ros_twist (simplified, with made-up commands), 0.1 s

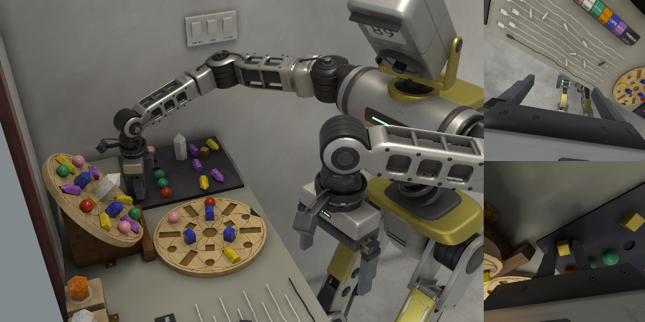R 448 -513 831, 0 0 -100, -56 -83 0, 31. L 470 210 1130, 0 0 -100, 0 -100 0, 110. Base. Camera 931 624 1728, -49 -67 -56, -80 60 -3

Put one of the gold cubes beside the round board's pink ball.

right_twist: {linear: {x: -0.001, y: -0.003, z: -0.002}, angular: {x: 0.00, y: 0.00, z: 0.00}}
right_gripper: {position: 0.000}
left_twist: {linear: {x: 0.000, y: 0.000, z: 0.000}, angular: {x: 0.00, y: 0.00, z: 0.00}}
left_gripper: {position: 0.110}
cmd_vel: {linear: {x: 0.000, y: 0.000}, angular: {z: 0.00}}
